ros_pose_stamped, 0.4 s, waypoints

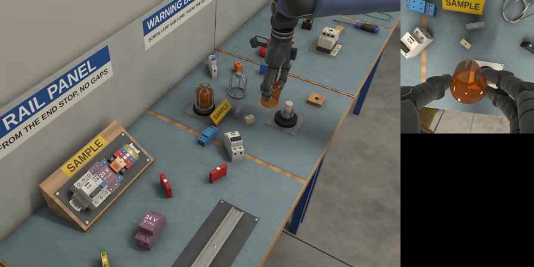R 752 -35 160, 0 2 -100, 52 -85 -1, 46, tips 0 -34 176, 15 34 178, -15 33 178. Base. Camera 53 638 903, 61 -37 -70, -51 -86 0
pose: {position: {x: 0.7521, y: -0.0350, z: 0.1605}, orientation: {x: -0.963, y: -0.270, z: -0.002, w: 0.008}}
gripper: {position: 0.0455}
thumb: {thumb_x: 0.0000, thumb_y: -0.0344, thumb_z: 0.1760}
index: {index_x: 0.0152, index_y: 0.0341, index_z: 0.1779}
middle: {middle_x: -0.0152, middle_y: 0.0332, middle_z: 0.1778}
base: {forward: 0.0000, left: 0.0000, turn_left: 0.000}

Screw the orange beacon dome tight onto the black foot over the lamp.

pose: {position: {x: 0.7446, y: -0.1061, z: 0.1455}, orientation: {x: -0.921, y: -0.390, z: -0.002, w: 0.006}}
gripper: {position: 0.0307}
thumb: {thumb_x: 0.0000, thumb_y: -0.0216, thumb_z: 0.1729}
index: {index_x: 0.0152, index_y: 0.0234, index_z: 0.1758}
middle: {middle_x: -0.0152, middle_y: 0.0225, middle_z: 0.1755}
base: {forward: 0.0001, left: 0.0000, turn_left: 0.000}
